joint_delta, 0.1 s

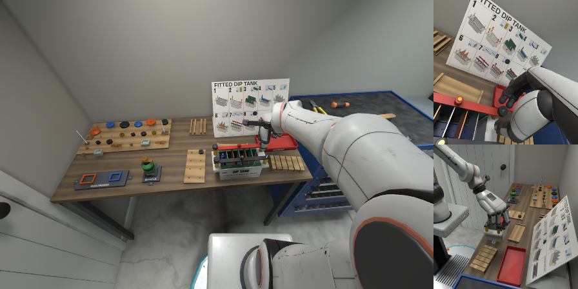R joints 7 -13 134 -14 24 6, 530 -48 152, 2 0 -100, 98 -21 2, 38, tips 19 35 177, 34 94 178, 9 95 178, -14 57 93, -30 56 84. Torso joints 496. Base. Camera 19 157 710, 66 0 -75, 1 -100 0

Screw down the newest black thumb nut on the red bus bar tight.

R525505495642502303496t502504500i500500500m500500500r500500500l501500500 B500500500
